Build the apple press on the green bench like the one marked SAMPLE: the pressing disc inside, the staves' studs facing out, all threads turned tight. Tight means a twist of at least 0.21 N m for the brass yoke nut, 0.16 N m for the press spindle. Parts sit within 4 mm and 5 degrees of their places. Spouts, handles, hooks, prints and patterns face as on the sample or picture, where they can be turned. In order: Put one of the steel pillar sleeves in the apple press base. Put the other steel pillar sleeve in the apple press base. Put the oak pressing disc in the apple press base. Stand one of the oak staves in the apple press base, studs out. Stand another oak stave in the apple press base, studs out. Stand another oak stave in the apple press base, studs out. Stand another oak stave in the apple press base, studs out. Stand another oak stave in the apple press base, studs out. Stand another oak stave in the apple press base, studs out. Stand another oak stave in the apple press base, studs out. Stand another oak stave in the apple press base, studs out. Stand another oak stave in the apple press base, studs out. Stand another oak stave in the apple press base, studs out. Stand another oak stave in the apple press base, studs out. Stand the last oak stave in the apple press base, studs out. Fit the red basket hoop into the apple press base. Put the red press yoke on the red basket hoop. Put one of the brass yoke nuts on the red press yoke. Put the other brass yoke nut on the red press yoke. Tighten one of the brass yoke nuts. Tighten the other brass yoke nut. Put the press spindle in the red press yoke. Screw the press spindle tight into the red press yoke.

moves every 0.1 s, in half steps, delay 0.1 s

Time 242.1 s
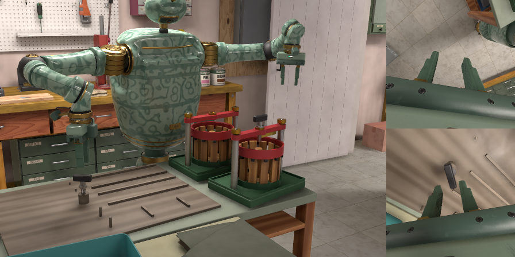C515 R418609547500600500511500599031e367545598 L600570682500600500405500530043e592541749

R500506500 L499500501
R497514500500498500500
R496526501
R494536503500498500500
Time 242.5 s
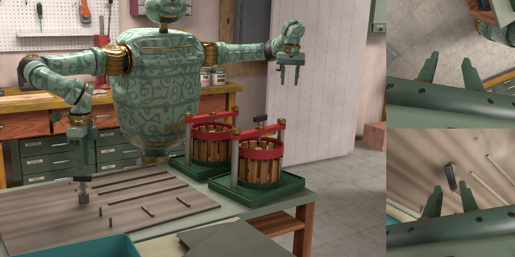C515 R418612547500600500510500600031e367546598 L600570682500600500405500530043e591541749

R496542504
R499540501
R499534501
R497524500
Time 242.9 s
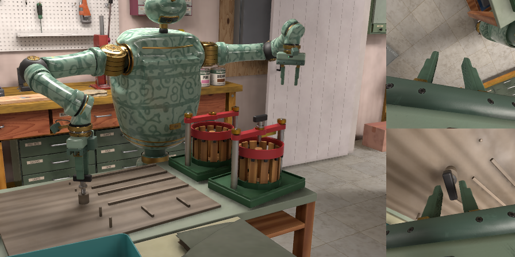C515 R418621547500600500509500600031e368547597 L600570682500600500405500530043e591541749

R497516500
R500508500
hold
hold
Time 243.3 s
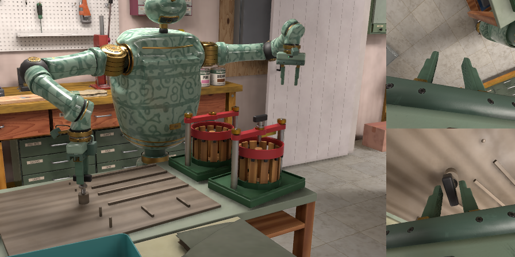C515 R417623547500600500509500600031e369547597 L600570682500600500405500530043e591541749

R500500500500498500469
hold
hold
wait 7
R500486500
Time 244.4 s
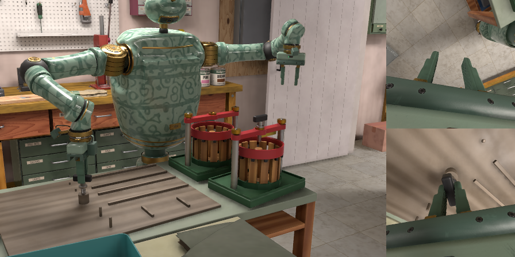C515 R417623547500600500509500600015e369548597 L600570682500600500405500530043e591541749

R500468500
R500436500
R500410503
R508394512501490501500
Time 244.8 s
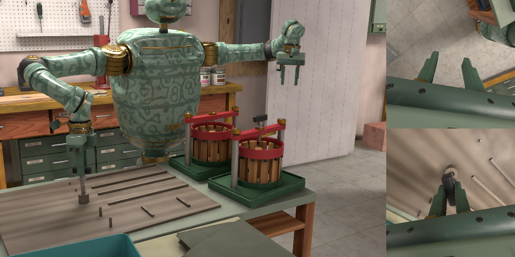C515 R417611547500600500509500600015e367545598 L600570682500600500405500530043e591541749

R519390523501476501500
R536404546501454501500
R551422568500432500500
R566440587501412499500
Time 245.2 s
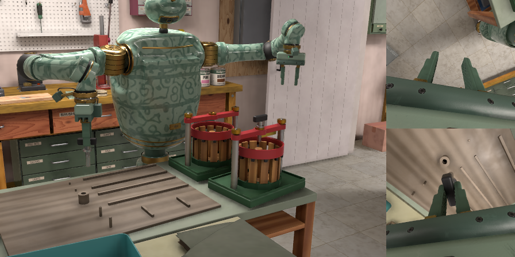C515 R424592556499600499478501598015e366543599 L600570682500600500405500530043e591541749

R575450600503398500500
R581456605503392500500e525496474
R581456605503392500500e538490467 Le500498503
R579456607503392500500e548486457
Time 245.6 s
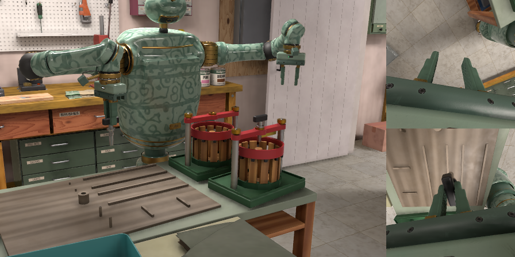C515 R440582576500600499418500557015e371542595 L600570682500600500405500530043e591541749

R578458605503392500500
R578458605503392500500
R579456607503392500500
R581456608501392499500
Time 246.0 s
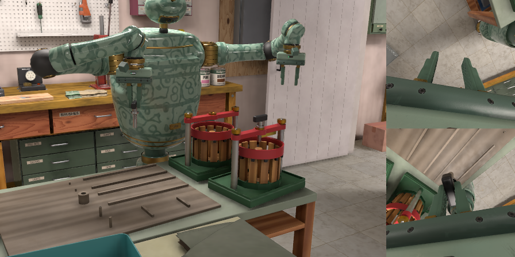C515 R457572601499600499403499475015e387538584 L600570682500600500405500530043e591541749

R581456608501390499500
R581460603503390500500
R585466593503392500500
R597476579503392500500
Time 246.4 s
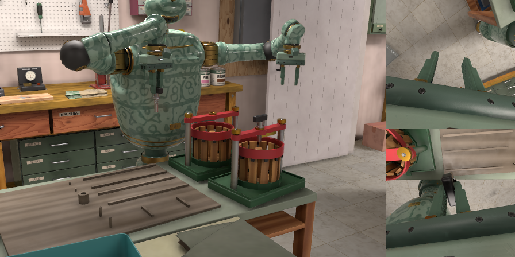C515 R472565618499600499441499420015e416530577 L600570682500600500405500530043e591541749

R607488561503392500500
R621502540503390500500
R627510520501394499500
R623516510501402499500
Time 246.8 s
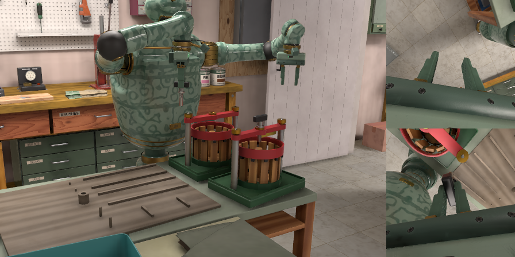C515 R495565627498600500513500401015e442523581 L600570682500600500405500530043e591541749

R606514507500416497500
R576510505500440497500
R548506504500460497500
R523504503500480497500
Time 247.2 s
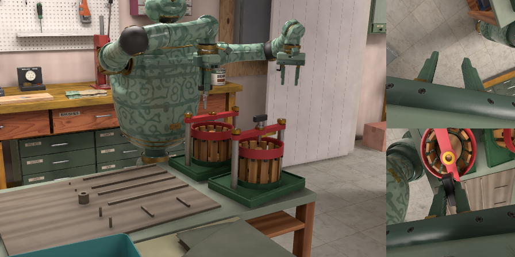C515 R513567628499600500557500418015e454521587 L600570682500600500405500530043e591541749

hold
hold
R500498500
hold
R503500503
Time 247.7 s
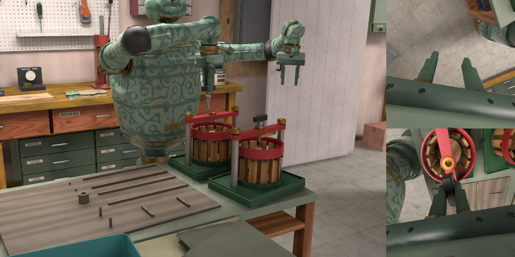C515 R513567628500600500558500418015e455521587 L600570682500600500405500530043e591541749

R506502506
R510504510503500500500
R514504512
R515506513
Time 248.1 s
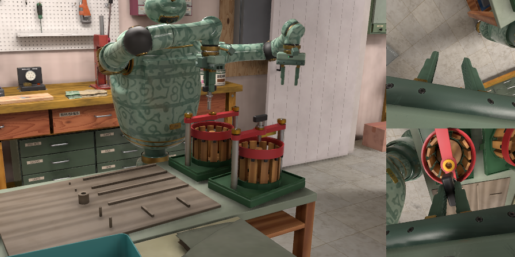C515 R515568630500600501558501418015e457522588 L600570682500600500405500530043e591541749

R514510512501500499500
R508512509
R503514503
R500518500501500499500
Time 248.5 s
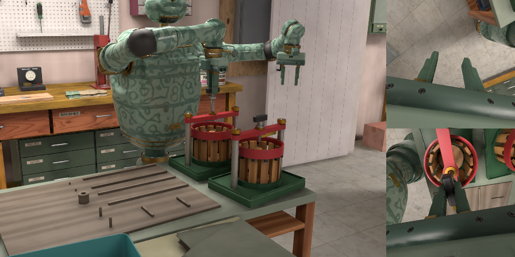C515 R518571632500600502558501418015e459524588 L600570682500600500405500530043e591541749

R499522501
R499526501
R499528501
R499528501
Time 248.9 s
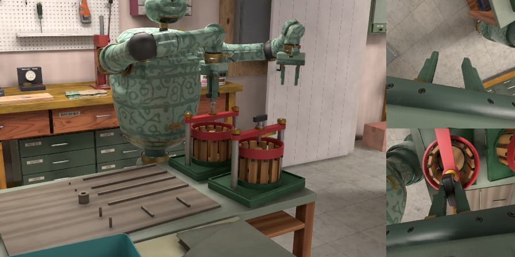C515 R518576632501600502558501418015e459527587 L600570682500600500405500530043e591541749

R499524501
R499518501
R497512500
hold
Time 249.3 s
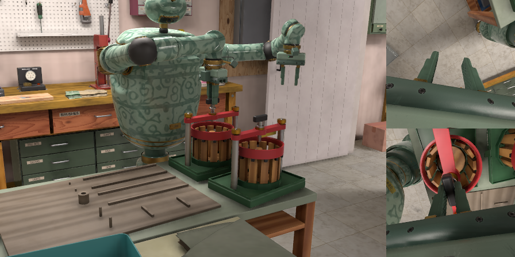C515 R518580632501600502558501418015e459530587 L600570682500600500405500530043e591541749

hold
hold
R499502501500500500521
hold
hold
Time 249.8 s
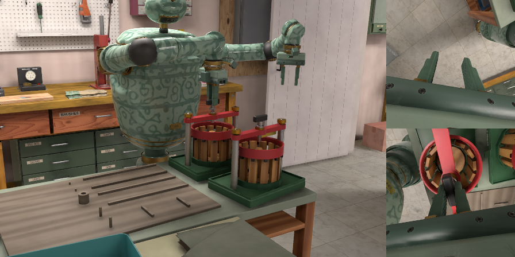C515 R518581632501600502558501418036e459530587 L600570682500600500405500530043e591541749

hold
R496496501500500500533
R480490508499502501500
R464484512497504503500
